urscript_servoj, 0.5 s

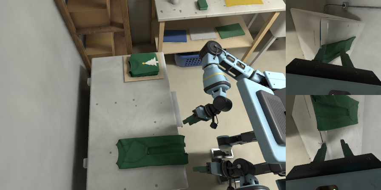R joints 143 43 -94 137 -120 82 1, 493 -125 941, 69 12 -71, 71 7 70, 46. L joints 149 42 -100 137 61 -79 4, 490 118 943, 70 -13 -71, 70 -7 71, 46. Torso joints 287. Base. Camera 742 225 1940, -2 -48 -88, -100 9 -3
servoj([2.4947, 0.7512, -1.6472, 2.3888, -2.0901, 1.4360, 0.0109]) # right
rq_move(148) # right
servoj([2.5939, 0.7251, -1.7414, 2.3938, 1.0696, -1.3717, 0.0728]) # left
rq_move(149) # left
set_torso([0.287])
set_base([0.000, 0.000, 0.0000])

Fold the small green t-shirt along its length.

servoj([2.4336, 0.6842, -1.7020, 2.4566, -2.2821, 1.5016, 0.1433]) # right
rq_move(139) # right
servoj([2.5317, 0.6418, -1.7876, 2.4556, 0.8819, -1.4475, 0.2218]) # left
rq_move(138) # left
